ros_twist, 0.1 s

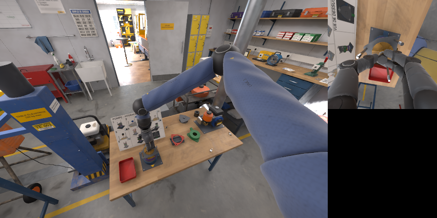R 580 114 182, 1 -1 -100, -86 -51 0, 13, tips 0 -20 175, 15 13 177, -15 17 178. Base. Camera 145 -3 882, 77 1 -64, 2 -100 0

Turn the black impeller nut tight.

twist: {linear: {x: 0.002, y: 0.004, z: -0.001}, angular: {x: 0.03, y: 0.00, z: -1.65}}
gripper: {position: 0.000}
thumb: {thumb_x: 0.000, thumb_y: 0.000, thumb_z: 0.000}
index: {index_x: 0.000, index_y: 0.000, index_z: 0.000}
middle: {middle_x: 0.000, middle_y: 0.000, middle_z: 0.000}
cmd_vel: {linear: {x: 0.000, y: 0.000}, angular: {z: 0.00}}
